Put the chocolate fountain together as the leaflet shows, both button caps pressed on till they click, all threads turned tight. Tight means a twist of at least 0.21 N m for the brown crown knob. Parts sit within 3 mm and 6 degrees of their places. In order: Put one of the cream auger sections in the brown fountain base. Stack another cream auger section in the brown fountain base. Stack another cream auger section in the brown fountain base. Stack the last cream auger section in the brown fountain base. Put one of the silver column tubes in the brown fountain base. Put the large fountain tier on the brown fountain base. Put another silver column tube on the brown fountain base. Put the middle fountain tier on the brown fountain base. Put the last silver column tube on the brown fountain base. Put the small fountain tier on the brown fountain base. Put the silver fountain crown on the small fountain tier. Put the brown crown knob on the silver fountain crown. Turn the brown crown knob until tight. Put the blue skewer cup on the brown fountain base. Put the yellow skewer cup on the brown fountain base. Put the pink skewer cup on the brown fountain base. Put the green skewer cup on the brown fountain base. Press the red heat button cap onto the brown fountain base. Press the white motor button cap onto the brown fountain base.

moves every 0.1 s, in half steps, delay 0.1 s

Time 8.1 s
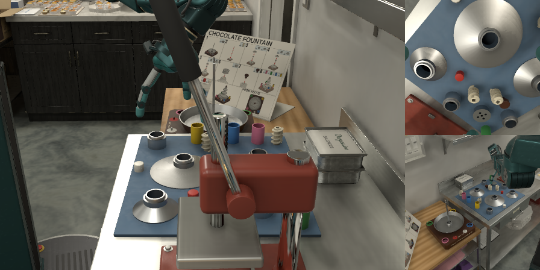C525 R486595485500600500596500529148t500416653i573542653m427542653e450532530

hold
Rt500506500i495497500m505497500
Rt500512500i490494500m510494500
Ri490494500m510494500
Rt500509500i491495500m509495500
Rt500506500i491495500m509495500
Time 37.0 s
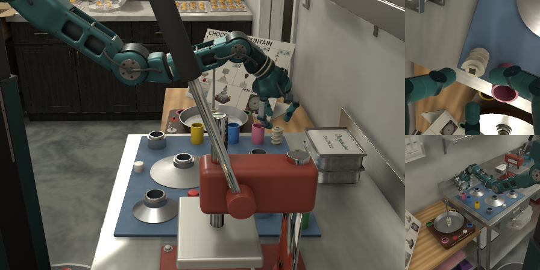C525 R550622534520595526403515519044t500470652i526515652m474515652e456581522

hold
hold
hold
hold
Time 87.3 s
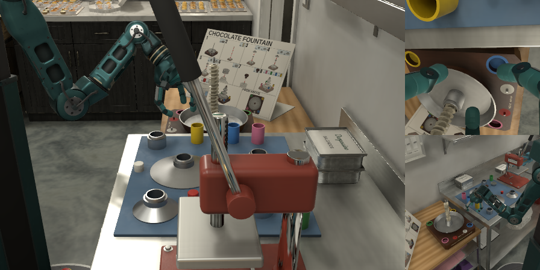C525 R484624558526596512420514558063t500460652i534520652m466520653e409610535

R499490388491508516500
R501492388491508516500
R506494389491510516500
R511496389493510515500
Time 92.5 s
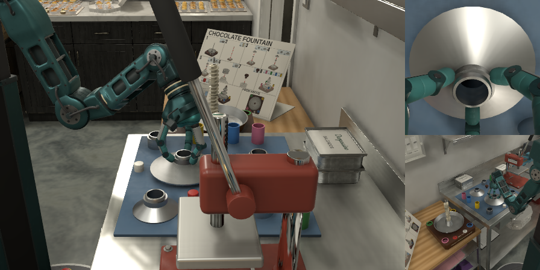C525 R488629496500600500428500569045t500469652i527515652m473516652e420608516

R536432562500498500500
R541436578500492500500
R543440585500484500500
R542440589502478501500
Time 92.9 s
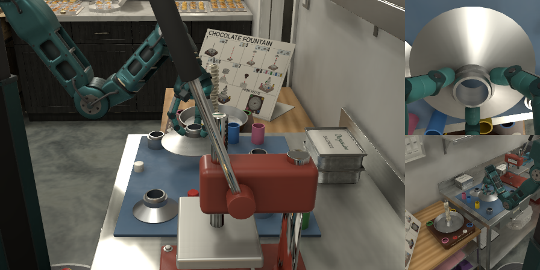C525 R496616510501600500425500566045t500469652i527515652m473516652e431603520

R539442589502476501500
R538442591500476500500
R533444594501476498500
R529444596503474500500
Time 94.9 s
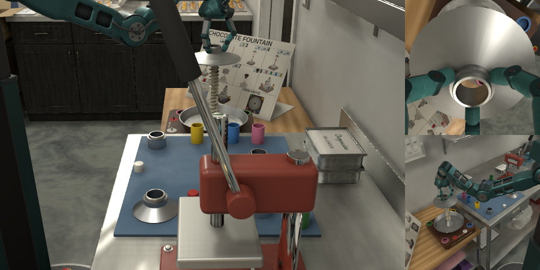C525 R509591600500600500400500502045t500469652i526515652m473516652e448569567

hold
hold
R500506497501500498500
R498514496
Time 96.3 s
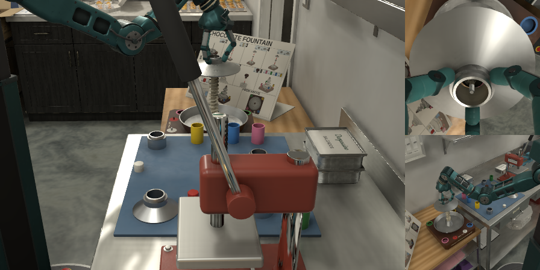C525 R509598600500600502400500502045t500469652i526515652m473516652e446574565

R500540500
R498558499
R498568499
R498568499
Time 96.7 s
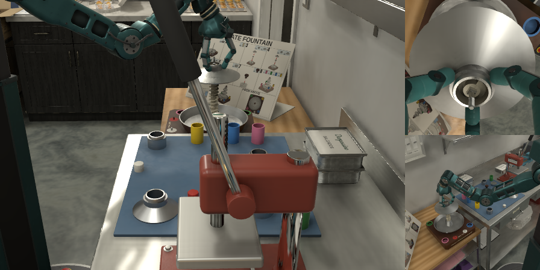C525 R509606600500600502400500502045t500469652i526515652m473516652e444578564

R498560499
R500542500
R500526500
R500512500
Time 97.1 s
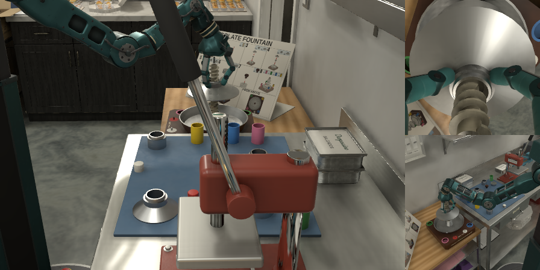C525 R509619600500600502400500503045t500469652i526515652m473516652e441583561

R498504499
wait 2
Rt500506498i492495497m508494497
R500498500t500502499i497498499m503498499
R500498500500502500500t500499500i501500500m499500500
Rt500499500i501501500m499501500
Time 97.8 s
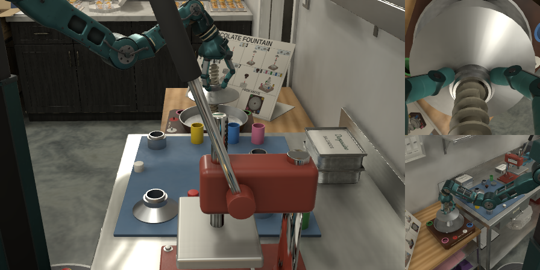C525 R509620600500600502400500502046t500468652i527515652m473516652e441583561

Rt500498500i502501500m498501500
Rt500494500i506503500m495503500
Rt500493500i507504500m494503500
hold
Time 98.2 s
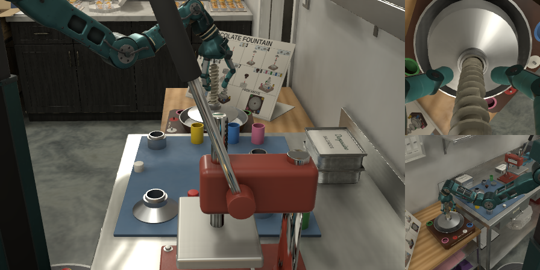C525 R509620600500600502400500503054t500464652i530517652m469518653e441583561

hold
R498480499t500498500i502501500m497501500
R498458499t500498500i502501500
R497454495m498501500
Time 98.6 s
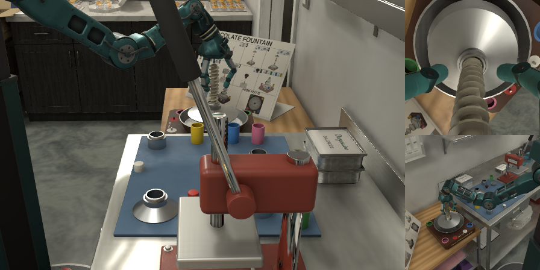C525 R508619600500600502400500503063t500460652i534520652m466520653e441583561

R492466482
R481482455
R473496424
R470508400501506498500
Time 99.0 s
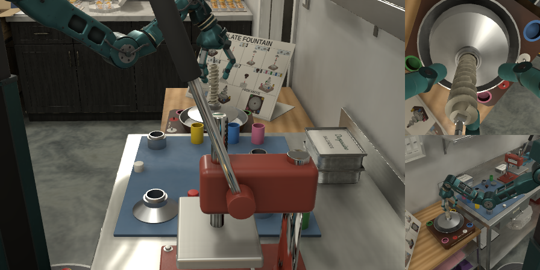C525 R506611593501600502400501503066t500459652i536521652m464521653e440586557

R474512388504512498500
R484516386504516498500
R496518385505518497500
R505518386505520497500
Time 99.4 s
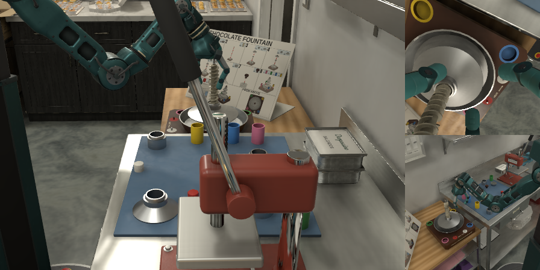C525 R502613574503600504401502510066t500459652i536521652m464521653e435595547

R511518386505520497500
R518518387505520494500
R525518387505520494500
R531518390505522494500
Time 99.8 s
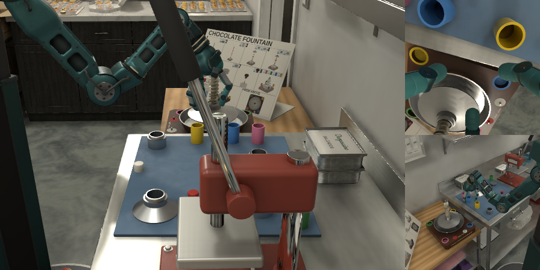C525 R504618547508599509404505526066t500459652i536521652m464521653e432601532

R538516391505524494500
R543516395505524491500
R549514397505524491500
R552512400505526491500
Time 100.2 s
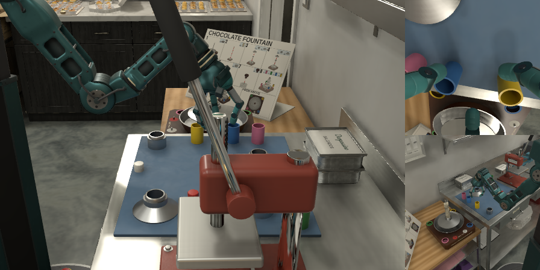C525 R511621527513599511409508540066t500459652i536521652m464521653e433602524

R555510399503526490500
R556510401502526491500
R561508402502526491500
R562506403501526490500
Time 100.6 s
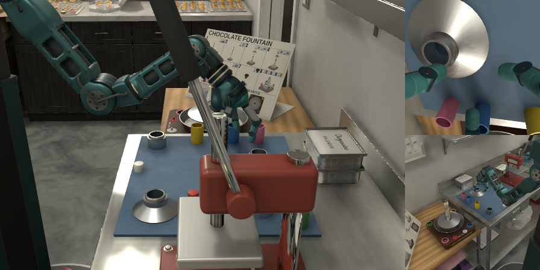C525 R523623506521597512418511557066t500459652i536521652m464521653e438598516

R564504404501526490500
R562500406501524490500
R561496405501524490500
R557492406501522490500
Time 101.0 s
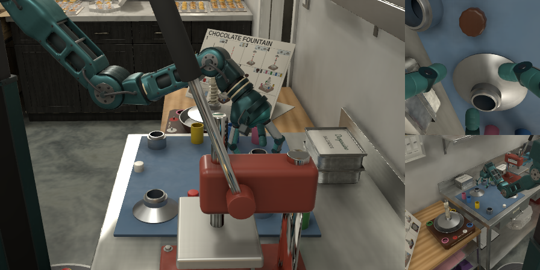C525 R536624486528596509431514571066t500459652i536521652m464521653e446590508

R551488412499520492500
R536488433498514493500
R521490457498510496500
R508494481
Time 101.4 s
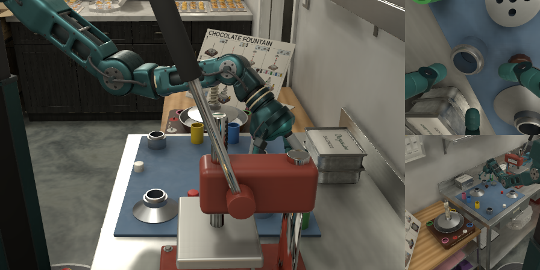C525 R547622467534594505442517580066t500459652i536521652m464521653e455577499

hold
hold
hold
R500500500
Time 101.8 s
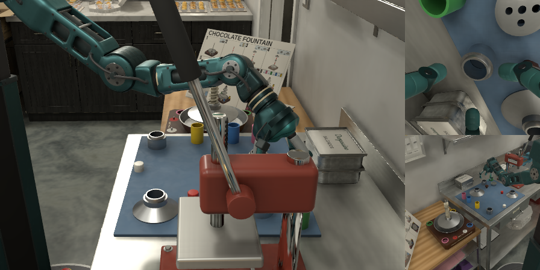C525 R547622465535594504443518581066t500459652i536521652m464521653e455577498

hold
R503506500501500498500
R504520501
R504532501500500497500
R502540501
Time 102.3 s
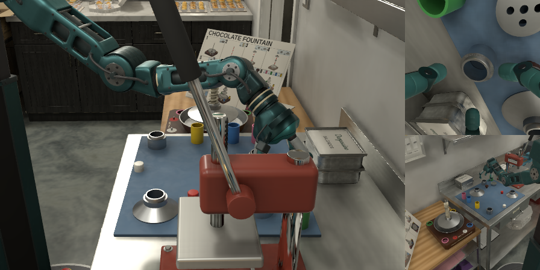C525 R548623465536593505444518581066t500459652i536521652m464521653e455577498

R500544500
R500542500
R500536500
R500528500
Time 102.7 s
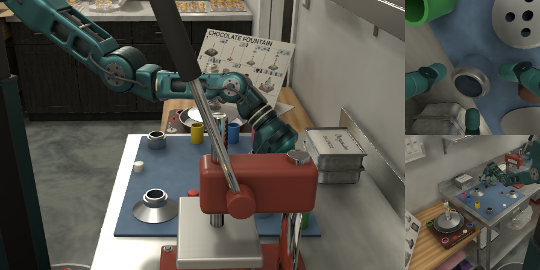C525 R548633465536593504444518581066t500459652i536521652m464521653e455577498

R500516500
hold
hold
Ri502501501
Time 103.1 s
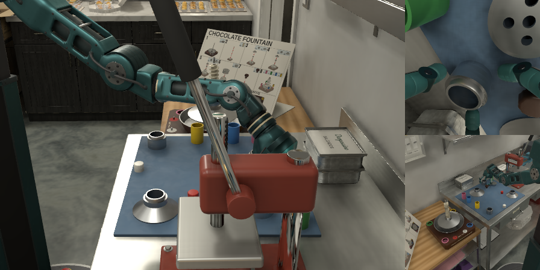C525 R548635465536593504444518581065t500459652i535520652m464521653e455576498

R500504500
Rt500504501i497498501m504497500
Rt500504500
Rt500505500i496498500
Rt500505500i496498500m504497500
Rt500505500i496498500m504497500
Rt500501500i496498500m504497500
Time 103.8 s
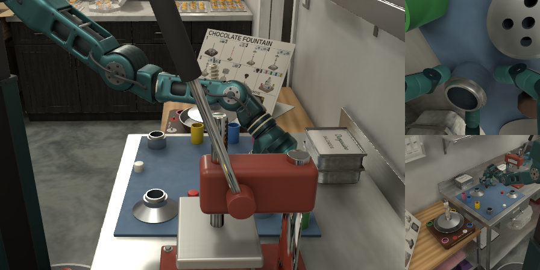C525 R548636465536593504444518581055t500464653i530517652m469518653e455576498

Rt500499500i496498500m500500499
Ri496498500
Ri496498501m499500500
Ri496498500
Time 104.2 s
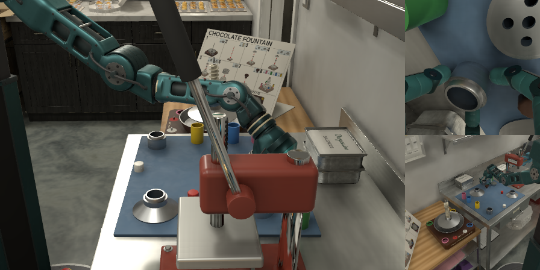C525 R548636465536593504444518581052t500463653i526515652m469518652e455576498

Ri496497500
Ri498499500
Rt500504499i495497498m505497499
Rt500508498i492495496m509495497
Rt500511497i489493495m512493496
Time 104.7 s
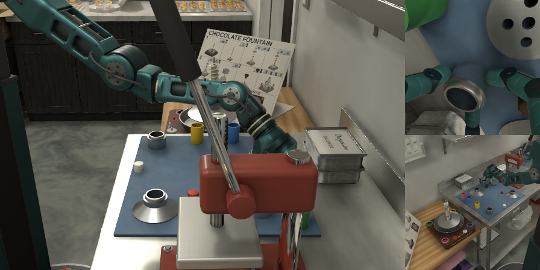C525 R548636465536593504444518581050t500463653i523513653m468518653e455576498

hold
R499488502
R499470504
R496454520i492495496
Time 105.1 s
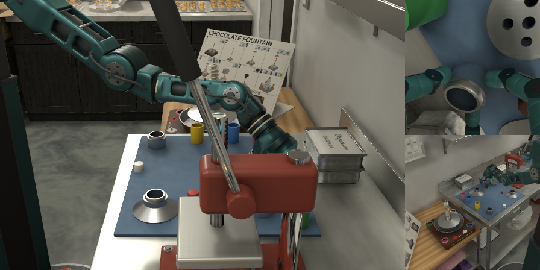C525 R548634465536593504444518581046t500465652i521512652m470517652e455577499

R489446543
R483446569
R478448587500498500500
R475454597502496501500
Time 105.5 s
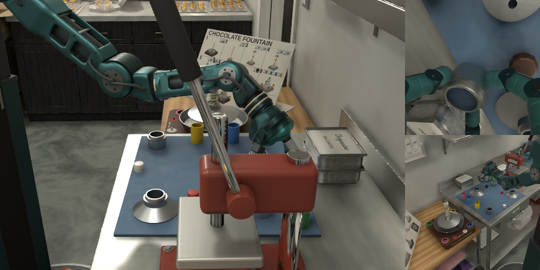C525 R546625473537593504444519581046t500465652i521512651m470517652e452583503

R473458598500494503500
R475462600499492502500
R474464601500492500500
R472464603502490501500
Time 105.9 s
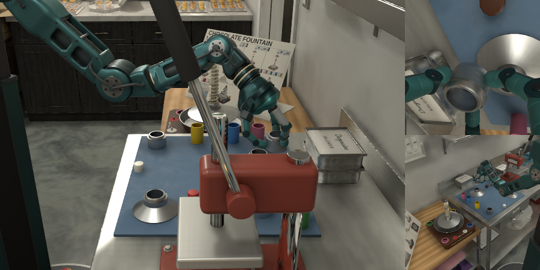C525 R541616493536593505441519578046t500465652i521512651m470517652e448589513

R472464603502490501500
R474466601500490503500
R474468601500492500500
R472466600500490500500
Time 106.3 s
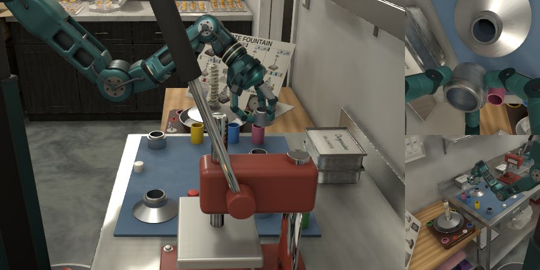C525 R534608517536593508435519574046t500465652i521512651m470517652e446592525

R471466602502490501500
R471466602502490501500
R471466602500490500500
R471466599500490500500
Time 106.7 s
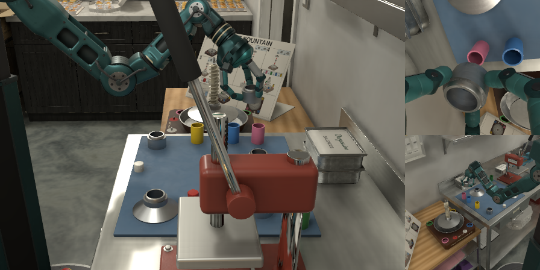C525 R529602536535593510431519570046t500465652i521512651m470517652e445592532

R469464600500488500500
R468466599502488501500
R468466599500488503500i493496497m511493496
R466464598500488500500
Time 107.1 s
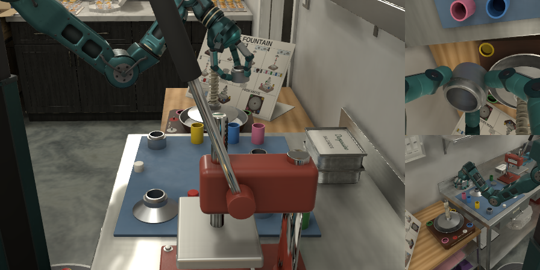C525 R523595557535593513426519564046t500465652i521512651m470517652e444589543

R465464596500488500500
R462466597500488500500
R459470597502488501500
R459482594502488501500
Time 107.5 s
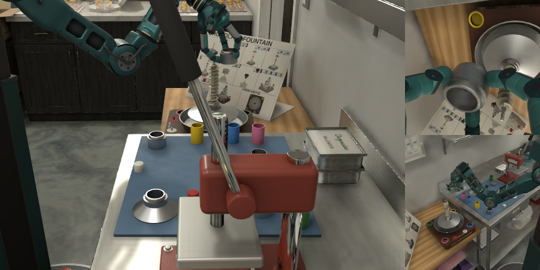C525 R515588577533593515420519558046t500465652i521512651m470517652e443585555

R461502588500490500500
R470518572500492500500
R481524547
R492528522
